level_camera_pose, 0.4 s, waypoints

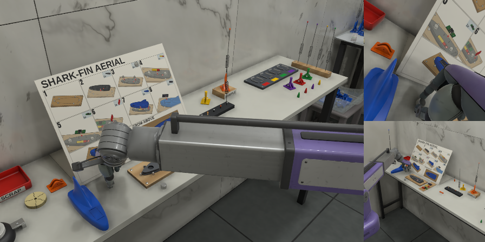R -194 610 652, 0 100 0, -39 0 92, 0, tips 15 35 122, 16 60 122, 7 32 74, -8 28 68, -17 31 58. Base. Camera 629, 0 54 84, 100 0 0
R452652413500600500461500592000t500500500i500500500m500500500r500500500l500500500 B500500500

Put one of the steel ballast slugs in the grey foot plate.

R467645420t502515494i502486496m501500496r500500495l500501498
